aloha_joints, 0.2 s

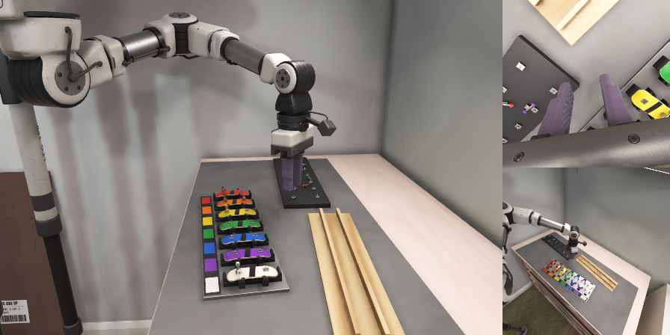R joints -54 104 102 113 81 74 -15, 697 -2 85, -1 -1 -100, -65 -76 1, 31. Torso joints 609. Base. Camera 500 -749 375, 13 94 -31, 99 -15 -2
[-0.950, 1.810, 1.777, 1.965, 1.413, 1.292, -0.258, 0.29, 0.609, 0.000, 0.000, 0.000]

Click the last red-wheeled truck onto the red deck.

[-0.996, 1.788, 1.781, 1.843, 1.411, 1.313, 0.044, 0.29, 0.609, 0.000, 0.000, 0.000]
